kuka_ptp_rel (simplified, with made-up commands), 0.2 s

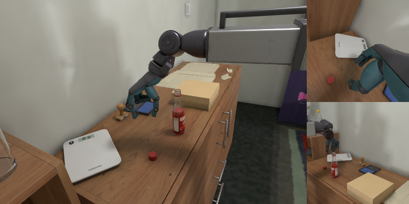R joints -50 90 161 18 -61 -18, 454 604 147, -17 0 -99, 39 92 -7, 46, tips 15 17 122, 24 78 123, 6 78 123, -9 31 78, -18 32 70. Torso joints 646. Camera -62 679 457, 87 -18 -46, -25 -96 -9

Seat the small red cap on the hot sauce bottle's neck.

PTP_REL {A1 -1.70, A2 -2.84, A3 3.3, A4 0.80, A5 1.85, A6 -10.96}
GRIP(46.3)
